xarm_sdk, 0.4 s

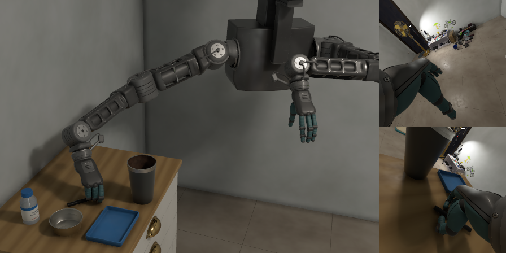R 480 -745 -3, 0 -1 -100, 94 33 0, 13, tips 18 27 107, 17 67 108, 6 43 74, -10 40 66. L 456 -55 183, 0 0 -100, -100 0 0, 96, tips 15 12 123, 21 -106 124, 4 -106 125, -13 -107 122. Camera 1709 -709 871, -87 19 -45, 20 98 3
right.set_servo_cartesian([479.6, -745.0, -2.6, -179.9, 0.6, 109.3])
right.set_gripper_position(115)
right.move_thumb(17.6, 27.3, 106.6)
right.move_index(17.4, 67.2, 107.5)
right.move_middle(6.4, 43.4, 74.0)
right.move_ring(-10.1, 40.1, 66.1)
left.set_servo_cartesian([456.4, -55.1, 182.6, 180.0, 0.0, -90.0])
left.set_gripper_position(850)
left.move_thumb(15.1, 12.0, 123.1)
left.move_index(21.1, -105.7, 124.2)
left.move_middle(4.0, -106.3, 125.3)
left.move_ring(-12.5, -106.8, 121.6)

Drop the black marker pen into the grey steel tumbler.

right.set_servo_cartesian([479.7, -745.1, -4.5, -179.9, 0.6, 109.3])
right.set_gripper_position(112)
right.move_thumb(17.5, 26.8, 107.5)
right.move_index(17.2, 66.6, 107.4)
right.move_middle(6.4, 43.4, 73.7)
right.move_ring(-10.0, 40.1, 65.8)
left.set_servo_cartesian([456.4, -55.1, 182.4, 180.0, 0.0, -90.0])
